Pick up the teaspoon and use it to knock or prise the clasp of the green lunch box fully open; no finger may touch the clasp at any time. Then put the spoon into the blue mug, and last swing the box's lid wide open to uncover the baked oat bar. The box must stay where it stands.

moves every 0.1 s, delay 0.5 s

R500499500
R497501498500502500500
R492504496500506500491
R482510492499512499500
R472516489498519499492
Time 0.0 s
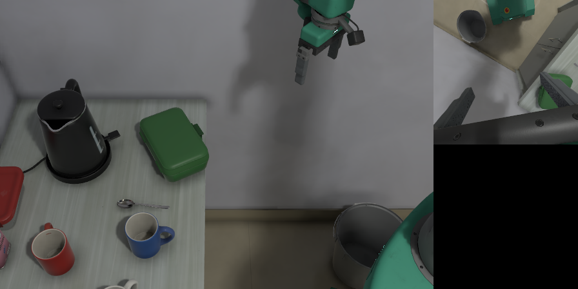C551 R556683458500600500429500429110e582577419

R462522486498525499500
R456525483498529500491
R451528482498532500500
R450527482498533500492
R451527482497532500500
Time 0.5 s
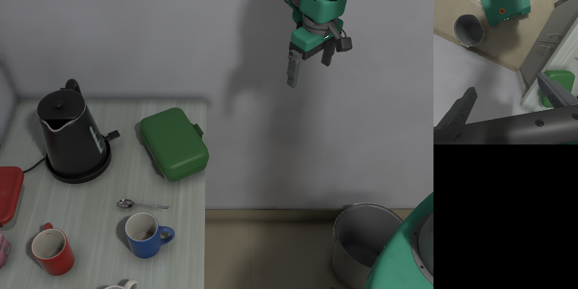C551 R548688455501600498418500443093e573580419

R451528482497532501492
R451528483498533502500
R450528482498533502491
R449526482498532502500
R450527482498532503495
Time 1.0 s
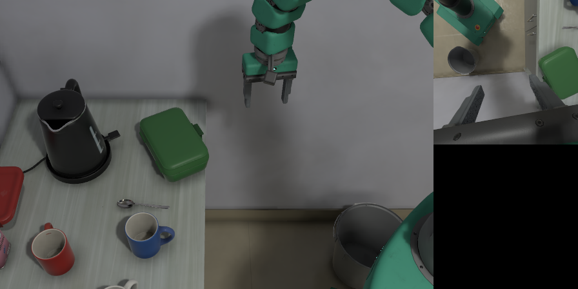C551 R521704444501600492400501503068e548592417

R451528482498533503500
R451526484498533503497
R450527484498532504500
R450527484499532504500
R451528484499532504500
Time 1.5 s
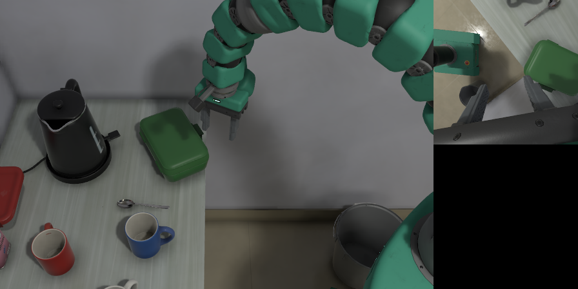C551 R494720435494599490420501560054e528608413

R454528486499532504500
R459530488499530504500
R465528490500526504500
R476523493500520503500
R485514496501513503500
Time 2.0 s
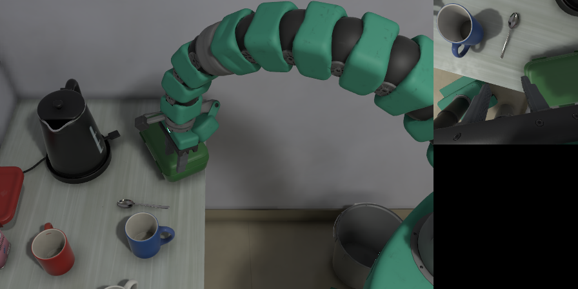C551 R470735427486599494462500593051e514625407

R493507499501507502500
R498502500
hold
hold
hold
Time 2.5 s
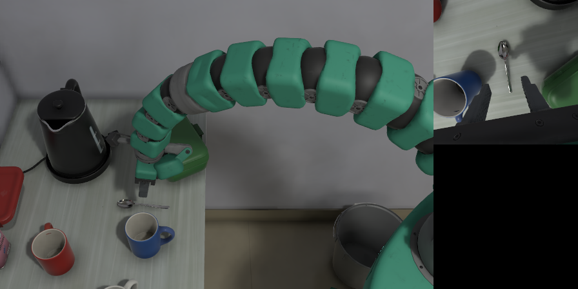C551 R454749422480598501504500600051e506640404

R500499500
R500500500500500500494
R503506500
R505513500500500500487
R508523500500499501500
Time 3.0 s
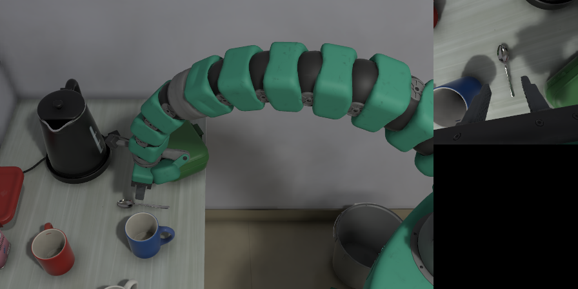C551 R453750422480598501506500600051e505641404

R509530500500499501494
R507531500
R503528500
R502520499500499500500
R501511499
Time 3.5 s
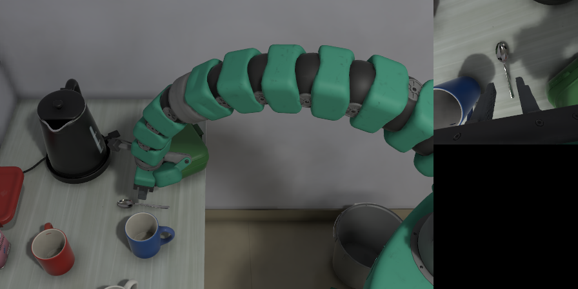C551 R456758422479598501506500600028e505645405

R501504500
hold
hold
hold
hold
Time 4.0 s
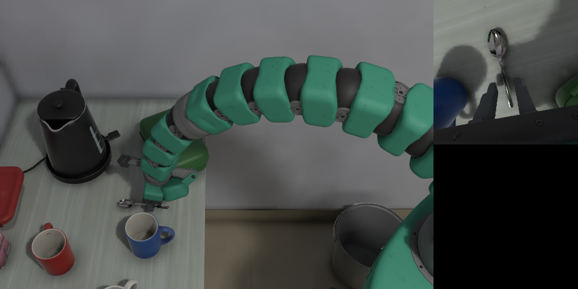C551 R457769422479598501505500600028e505656408

hold
R501497499
hold
hold
hold
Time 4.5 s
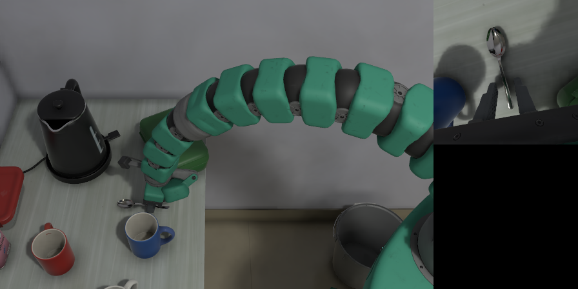C551 R457770422479598501505500600028e505656408

hold
R500500500
R500502500
R500503499
R500503499
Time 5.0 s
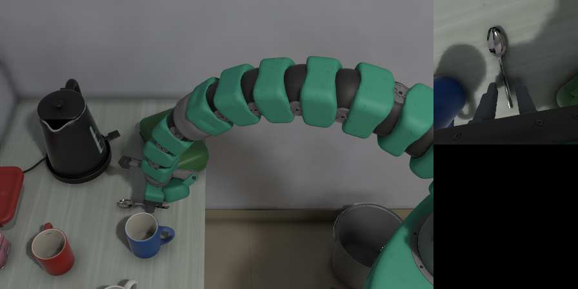C551 R457770422479598501505500600028e505656408

R501504500
R501504500
R501503500500501500500
R500499500500500500500
hold
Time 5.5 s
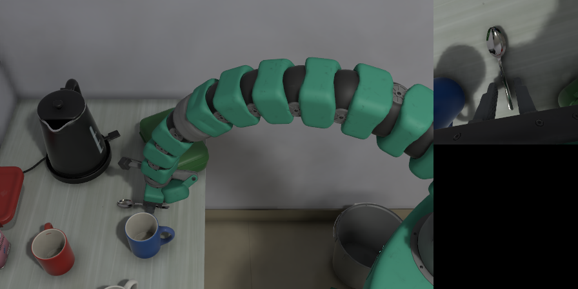C551 R457771422479598501505500600028e504657408

hold
R501499499
hold
hold
R501498499500501500500
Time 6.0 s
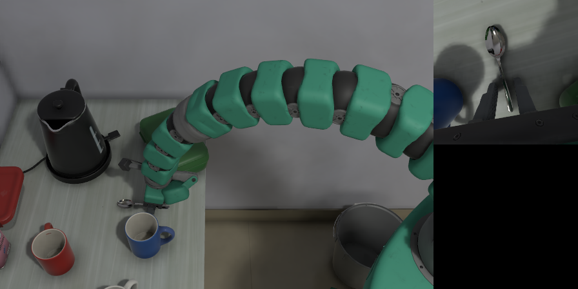C551 R457772422479598501505500600028e504658409

R501497499500501500472
hold
hold
hold
hold
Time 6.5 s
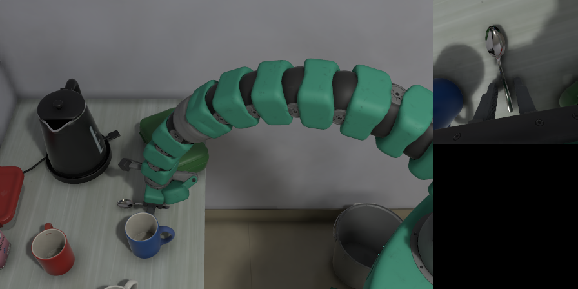C551 R457772422479598501505500600028e504658408

hold
hold
hold
R500494500
R500489500500499500500
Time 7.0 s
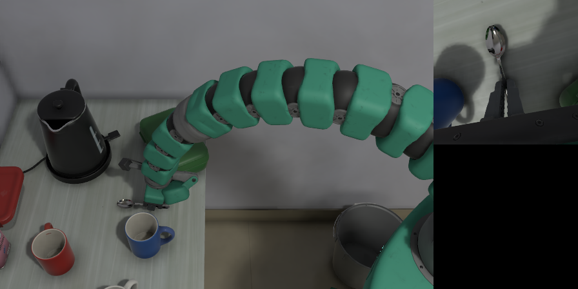C551 R457772422479598501505500600007e504658408

R501482499500496500500
R500477499500492499500
R500473499501484499500
R501473498501476499500
R502474498500469498500
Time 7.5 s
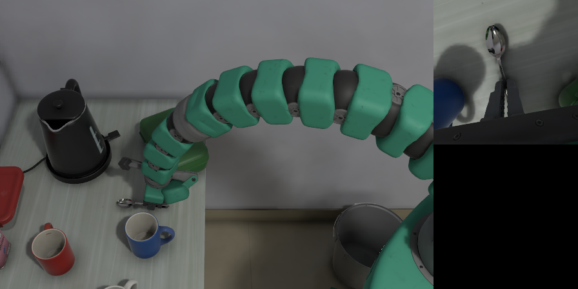C551 R457770422479598501505500600006e504656408

R502477498500464497500e510494512
R502477499500462498500e512498515
R502477498500462498500
R502478499500462498500
R504479501501462498500
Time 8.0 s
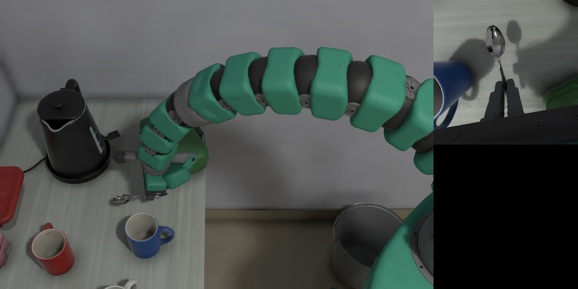C551 R457757422482598495470499595006e507647409

R506478505502463499500
R508478508502463499500
R509479513503463499500e510504513
R510480516504464499500e510504512
R512480517504463499500e510501509
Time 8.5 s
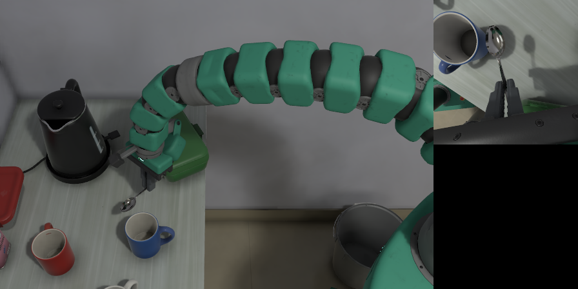C551 R458745422492599488415500553006e512645415

R512479519504463500500e508489504
R512480520504463502500e506478500
R513481521505463502500e506474496
R513486523505464503500e507474494
R514490525505464505500e508475496
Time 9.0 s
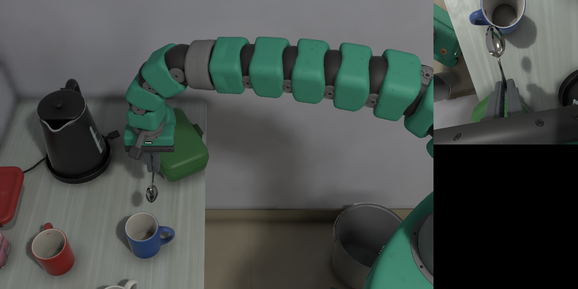C551 R463734428501600492401500486006e517645420

R516495528505464506500e512480498
R517499530505465507500e516488504
R517501532505466508500e520494510
R519504532504468509500e523499516
R517506532503469511500e525503523
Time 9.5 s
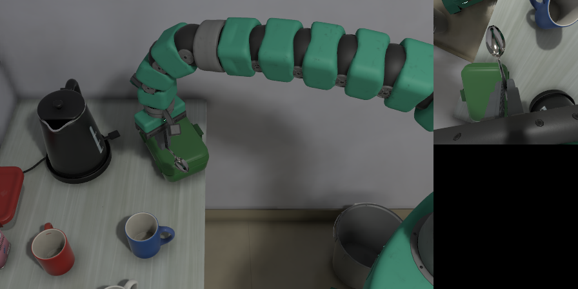C551 R470726441497600501433499426006e521632418

R518511532501472513500e526507531
R517517531500474514500e530516539
R516520529499476513500e536526544
R512518522499481511500e536530539
R509513515499487509500
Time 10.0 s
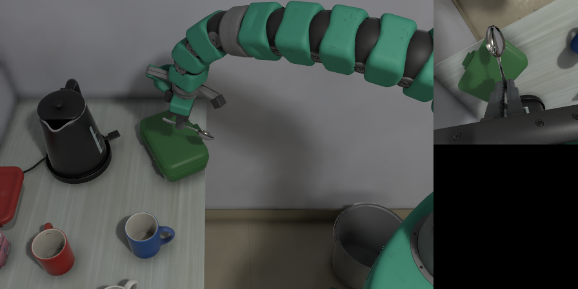C551 R479728458480598502488499401006e532630425

R505506507499493506500
R502502502
hold
hold
hold
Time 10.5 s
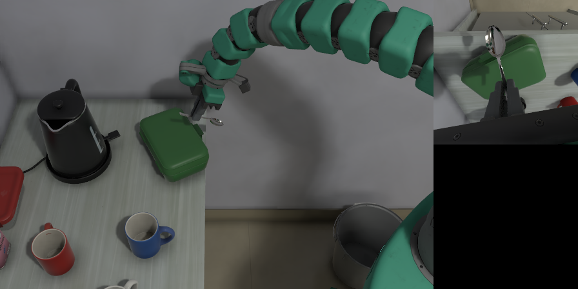C551 R487738472461592490526500403006e549642446

R499496500499501504500e504500501
R497494502498502511500e512502502
R495491505496504520500e527511506
R494489507494506527500e541523510
R494487508493507531500e547533512
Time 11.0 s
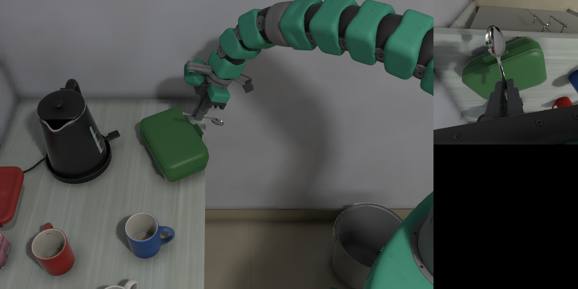C551 R487739472459591488528500404006e551644447

R493486508493507531500e542537513
R493491506495506525500e530535511
R494496504496505518500e520530508
R495500500498502510500e508519505
R497503498499501504500e499509503
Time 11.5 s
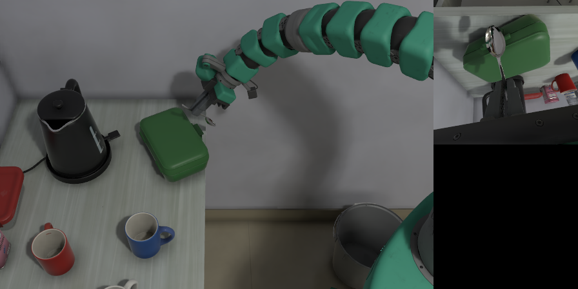C551 R484734476424564487518502402006e566652451

R498502498
hold
hold
hold
hold
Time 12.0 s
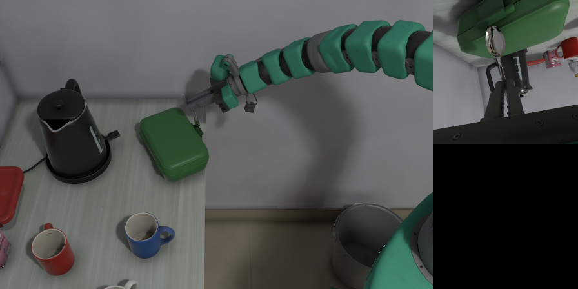C551 R481734477411544489512500401006e575664455

R500501499
R500502499e496501502
R500502500e494498501
R500502499e494499502
R500502500e495499502
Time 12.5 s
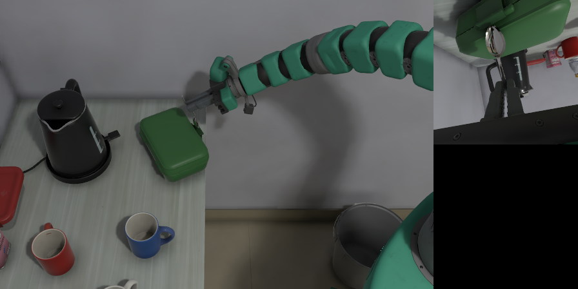C551 R481734477411544489512500401006e574664455

R500502500e495500503
R501498500e501501501
hold
hold
R500499500
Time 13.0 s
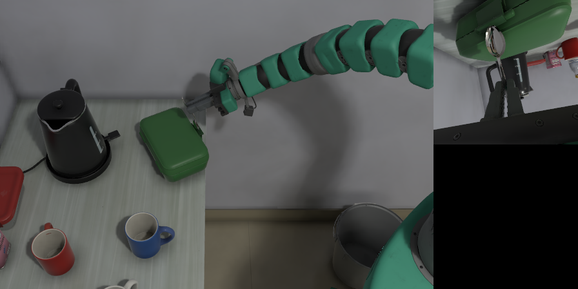C551 R481736477411544489512500401007e572664455

hold
hold
R503500501500500502500
R505502502500500503500e504507506
R508503503500500503500e504506507
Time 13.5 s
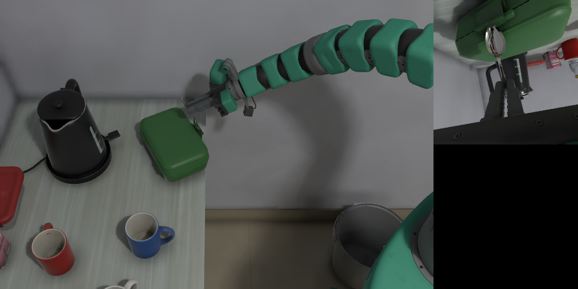C551 R481736477411544489512500401006e572664455

R508503503500500504500e506508508
R510503503499500505500e509510507
R510504502499500505500e510512508
R509504501499500505500e509512507
R508503501499500505500e507511508
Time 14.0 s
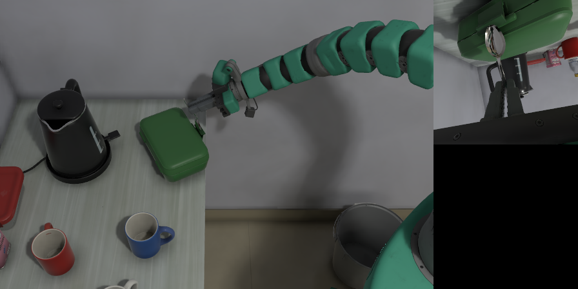C551 R482737478410541489512501401007e574666457

R505493501499499505500
R502483500499499505500
R496484496500500504500
R490494493
R492505496
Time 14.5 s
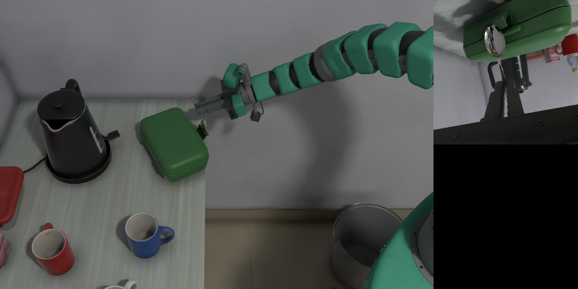C551 R487740479406533489512500401007e579671460

R498512499
R503515501
R505514501
R503508500
R501502499
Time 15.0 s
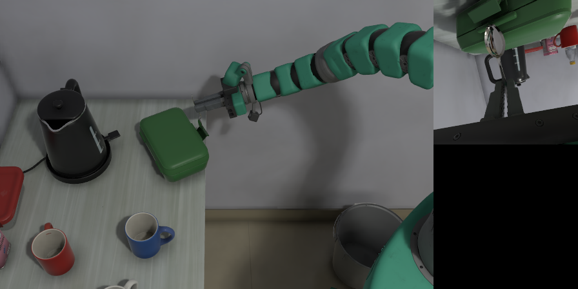C551 R485736477405528489512500401006e578672459

hold
hold
hold
R501500500
R501501500
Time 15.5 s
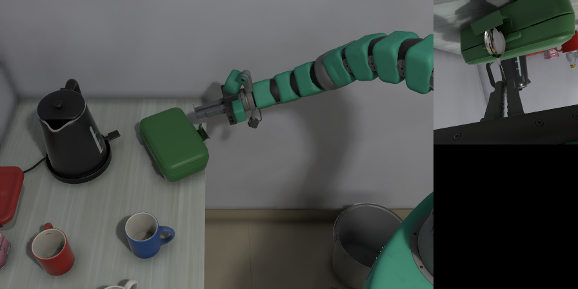C551 R486742478405528489512500401006e580678461

hold
R501500500
R501501500
hold
R501500500
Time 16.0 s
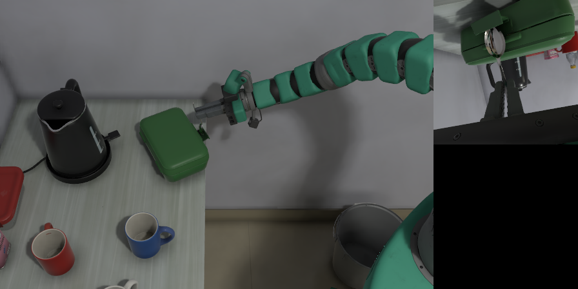C551 R486743478405528489512500401006e580678461

R501500500
R501500500
R501500499
R501500500
R501501500
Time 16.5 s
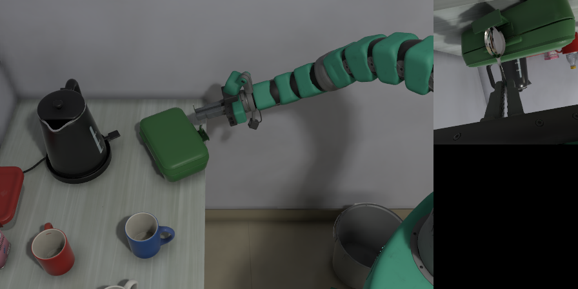C551 R486744478405528489512500401006e581679462

R500498500
R500498499
hold
hold
hold
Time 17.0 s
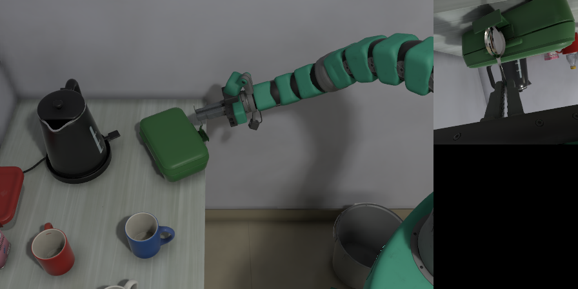C551 R487744478404527489512500401007e581680462

hold
R500493500
R500486500
R501479499
R500477499
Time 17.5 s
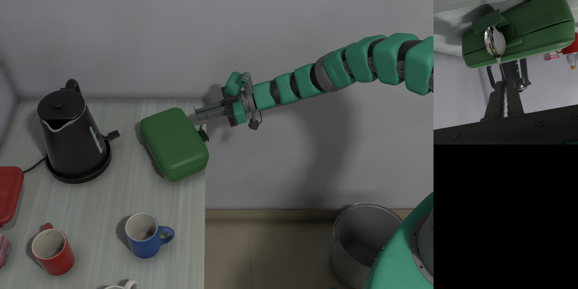C551 R487744478405528489512500401006e581679462

R500484499
R500492499
hold
hold
R501495500e496495501
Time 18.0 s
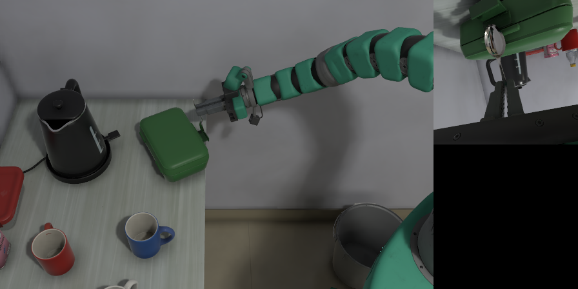C551 R487737478405528489512500401006e580673460

R501491499500499500500e492487499
R500484493500497499500e487478497
R498478487500496499500e485474493
R494475477500493499500e479469489
R490474466500490498500e473468486
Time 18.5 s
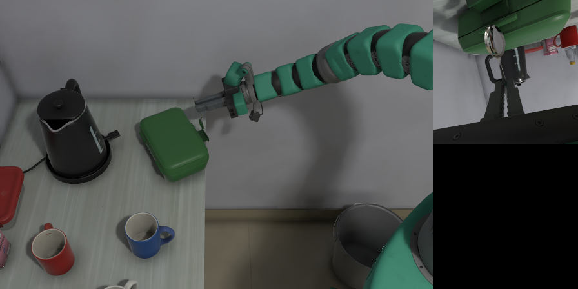C551 R487735478404527489512500401006e579670459

R485477458501488498500e472472481
R484484451501487498500e469479481
R482491449501486498500e469485482
R481496446500486497500
R483498447501486498500
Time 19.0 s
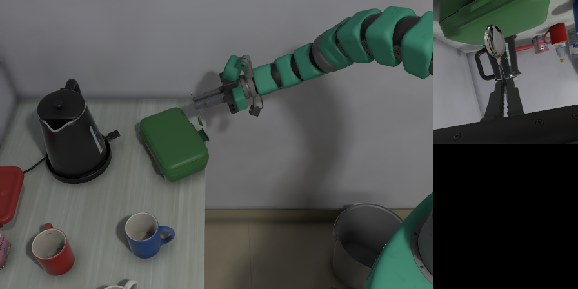C551 R484723467407530478523500403006e569655455

R483499447501486498500e471493481
R483500449501487498500e472495480
R482500448501487498500e474497477
R483499447501487498500e471496478
R483499448501487498500
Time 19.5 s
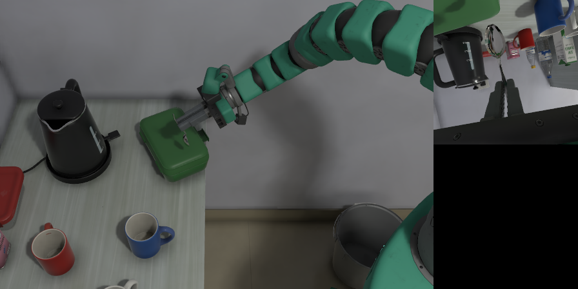C551 R475720442416534458545501410006e553647443

R486499455501488498500
R489498463501490499500
R492499473501493499500
R496499484
R498499492500499500500
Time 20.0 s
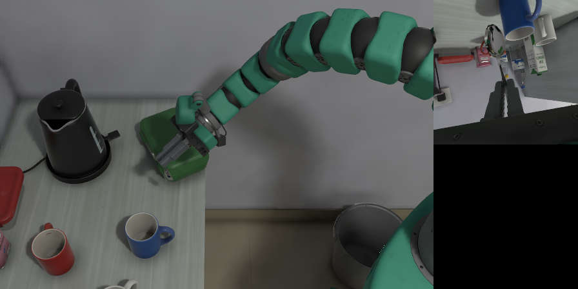C551 R465721414430539440565500424006e538645431

Re495499501
hold
hold
R496499493
R490501486
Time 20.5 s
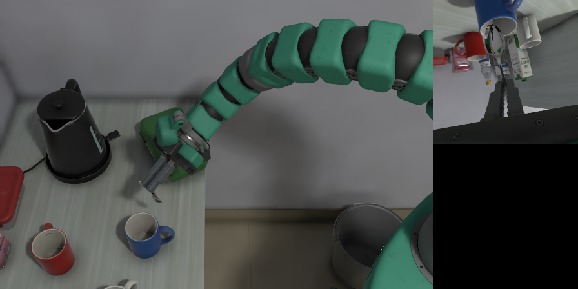C551 R461721401437540433573500432006e532645425

R484505476501500500500
R482511473
R487521478
R494530489
R499536499
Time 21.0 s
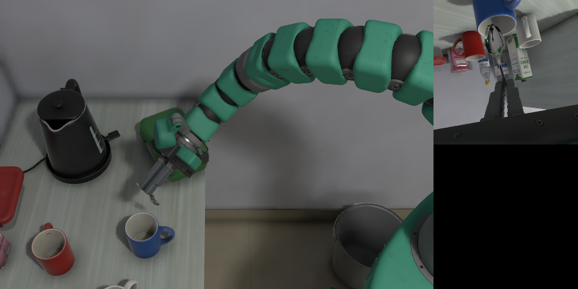C551 R459721398437540433573500432006e529645423

R502537503
R503532503
R503527502
R502517502
R501508501501500500510
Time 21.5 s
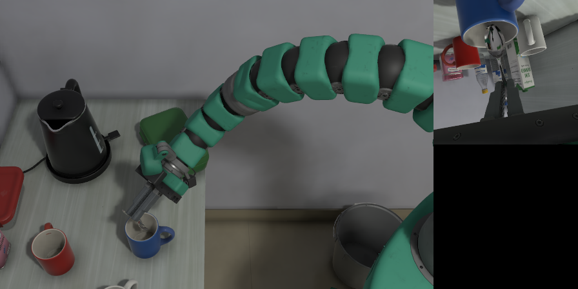C551 R453735390438541433573500432006e526657422

R501502501
hold
hold
R500498499
hold
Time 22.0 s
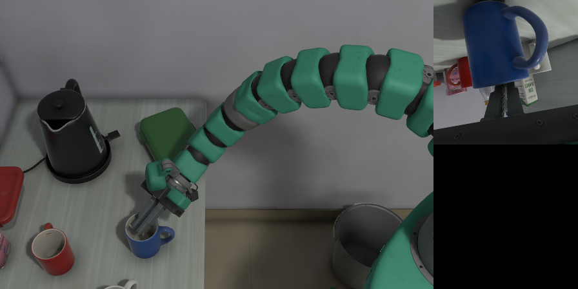C551 R454748391438541433573500432006e527669428

hold
hold
R503496502
R506493506499500500503
R511488513499501499500
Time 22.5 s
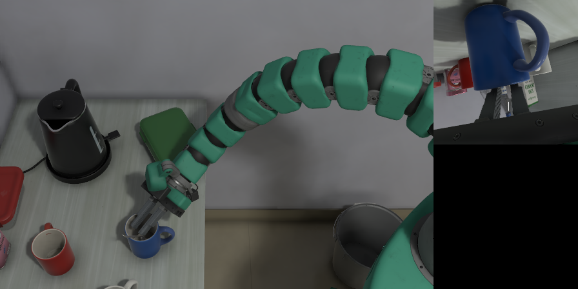C551 R454748391438541434573501432016e527669428

R517485519497502498507
R523485527493504496500
R527489534489507493507
R529492540484510489500
R530495543481512487506
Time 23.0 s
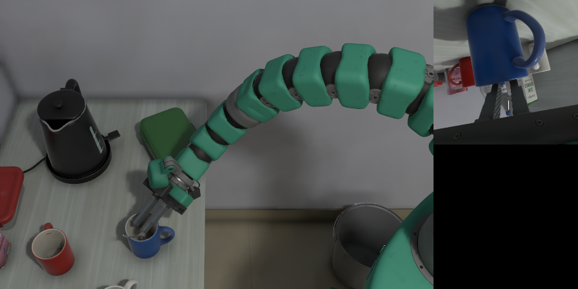C551 R457744395437541434572499431024e529666429

R531498546479514486500
R531498545478514485506
R532498546477514485500
R531499546478514485506
R531500547478515485500
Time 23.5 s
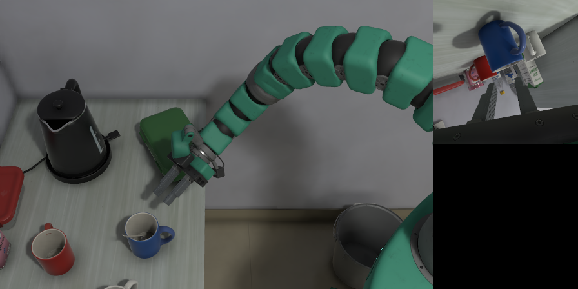C551 R470740413433536435559473424036e540662443

R531499546479515486504
R530498546479514486500
R528499546479514486500
R521505545479515485500
R511511539479514486500
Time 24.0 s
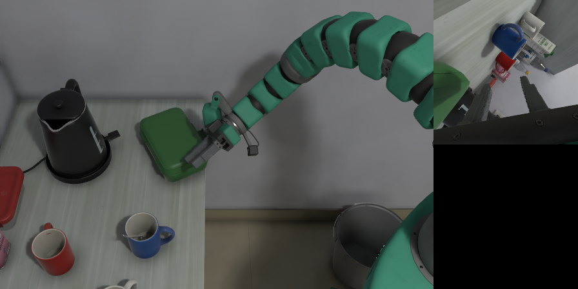C551 R487740438424529442525430433048e559666461

R499517532480513487500
R491519526484511489500
R489516516489509492500
R490511509493506495500
R494505503497503497500
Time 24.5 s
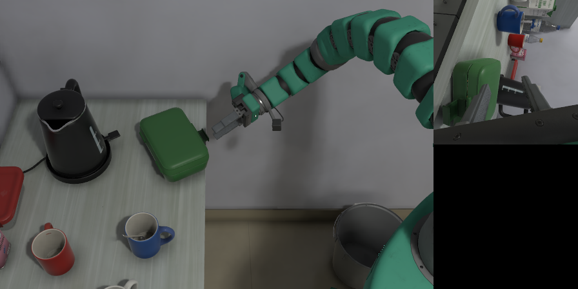C551 R500743462417529451488407465052e576671472

hold
hold
hold
hold
hold
